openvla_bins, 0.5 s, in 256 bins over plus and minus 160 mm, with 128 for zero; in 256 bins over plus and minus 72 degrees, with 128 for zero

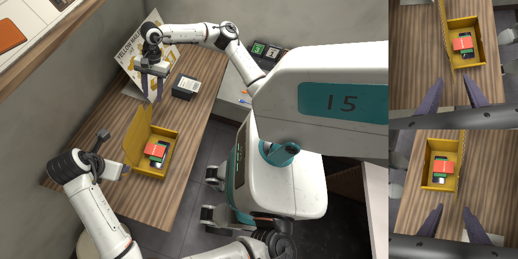R -180 -141 815, -14 70 70, -96 -28 9, 50. L -259 127 645, 0 20 98, 97 25 -5, 50. Base. Camera 874, 9 -46 -88

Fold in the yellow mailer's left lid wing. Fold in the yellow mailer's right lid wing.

120 155 156 129 126 123 100 128 135 168 127 129 125 100 128 128 128
